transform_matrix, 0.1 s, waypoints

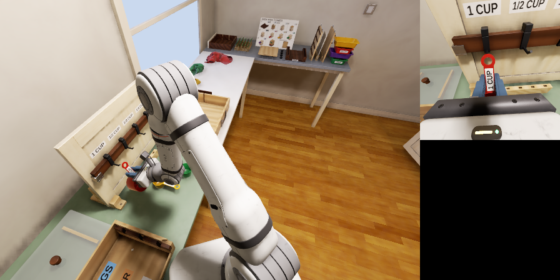R 505 341 191, 49 78 -39, 85 -53 0, 19. Base. Camera 2 131 838, 67 -17 -72, -24 -97 0
matrix: 0.207 0.848 0.487 0.505 0.336 -0.529 0.779 0.341 0.919 0.002 -0.395 0.191; gripper: 0.019
base: 0.000 0.000 0.000

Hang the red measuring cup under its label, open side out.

matrix: 0.205 0.852 0.482 0.508 0.339 -0.524 0.781 0.351 0.918 0.003 -0.396 0.186; gripper: 0.013
